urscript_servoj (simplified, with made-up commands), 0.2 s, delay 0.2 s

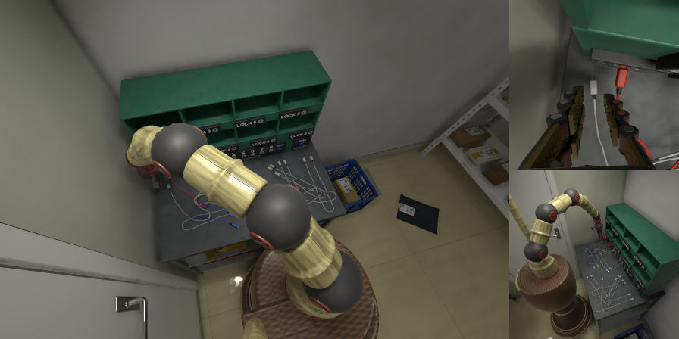R joints -41 43 32 63 -10 33 36, 609 465 905, 19 3 -98, 22 -98 1, 25. Torso joints 350. Base. Camera 44 183 1824, 48 -13 -87, -26 -97 1
servoj([-0.7124, 0.7588, 0.5516, 1.0954, -0.1810, 0.5724, 0.6355])
rq_move(207)
set_torso([0.350])
set_base([0.000, 0.000, 0.0000])

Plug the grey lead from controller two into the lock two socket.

servoj([-0.7122, 0.7771, 0.5570, 1.0860, -0.1807, 0.5500, 0.6353])
set_base([0.000, 0.000, -0.0001])
